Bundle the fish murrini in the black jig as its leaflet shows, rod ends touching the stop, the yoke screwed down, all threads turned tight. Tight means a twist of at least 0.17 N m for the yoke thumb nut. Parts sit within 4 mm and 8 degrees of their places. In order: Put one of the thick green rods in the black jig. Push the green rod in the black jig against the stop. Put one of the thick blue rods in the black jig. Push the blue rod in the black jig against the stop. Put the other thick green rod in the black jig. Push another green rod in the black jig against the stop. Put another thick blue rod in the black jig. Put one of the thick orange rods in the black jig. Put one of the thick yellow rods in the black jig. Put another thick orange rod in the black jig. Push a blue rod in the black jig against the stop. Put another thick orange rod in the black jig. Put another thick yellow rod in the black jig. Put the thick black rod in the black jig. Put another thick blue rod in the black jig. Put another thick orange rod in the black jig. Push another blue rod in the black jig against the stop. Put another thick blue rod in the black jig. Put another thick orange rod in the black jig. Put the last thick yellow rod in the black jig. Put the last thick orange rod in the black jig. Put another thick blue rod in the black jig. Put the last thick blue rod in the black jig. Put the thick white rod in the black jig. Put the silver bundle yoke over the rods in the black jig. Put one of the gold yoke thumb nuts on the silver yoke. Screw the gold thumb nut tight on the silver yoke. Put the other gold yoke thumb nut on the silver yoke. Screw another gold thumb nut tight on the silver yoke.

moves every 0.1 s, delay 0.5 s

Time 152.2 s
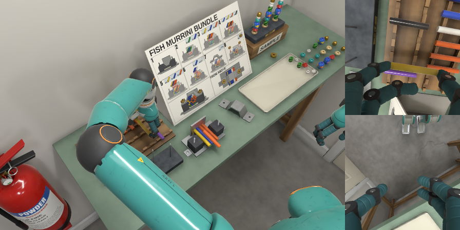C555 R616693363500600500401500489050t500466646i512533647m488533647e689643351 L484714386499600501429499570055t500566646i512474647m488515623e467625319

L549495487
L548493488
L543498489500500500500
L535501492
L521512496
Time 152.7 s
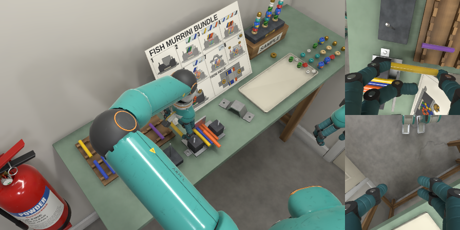C555 R616693363500600500401500489050t500466646i512533647m488533647e689643352 L511712381499600502429498570055t500566646i512474647m488515623e475618325

L508524500
L500527502
L498522503
L498512502
hold
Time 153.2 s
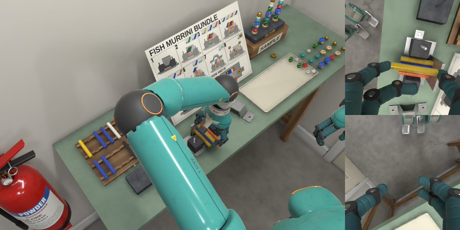C555 R616693363500600500401500489050t500466646i512533647m488533647e689643351 L534710375498600503429497570055t500566646i512474647m488515623e485616332

hold
hold
Lt500498502i500495500
Lt500493504i500492500
Li500492500
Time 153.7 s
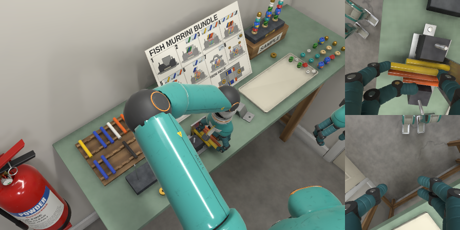C555 R616693363500600500401500489050t500466646i512533647m488533647e689643351 L535721376499600502429498570055t500566646i512474647m488515623e486621335

Lt500494503i500494500
L500501500500500501500t500500501i500499500
Lt500507498i500503500
Lt500515495i500505500
L500500500t500515494
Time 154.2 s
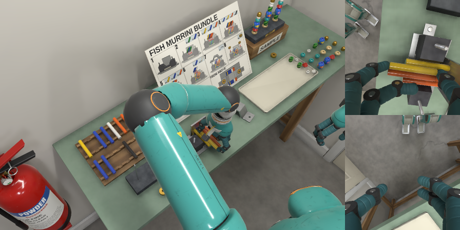C555 R616693363500600500401500489050t500466646i512533647m488533647e689643351 L535721376499600502429498570055t500564648i512468647m488515623e486621335

Lt500514494i500503500
Lt500505498
Lt500503499
Lt500501500
L499498501t500500501
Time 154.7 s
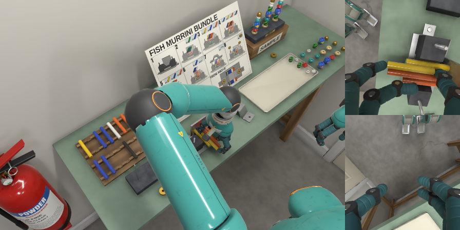C555 R616693363500600500401500489050t500466646i512533647m488533647e689643351 L535721376498600502429497570063t500571647i512468647m488515623e487621335

L500488500
L500476500t500501500
L499463500500500499500t500502499e495480487
L494456498t500507496
L480462496t500504497
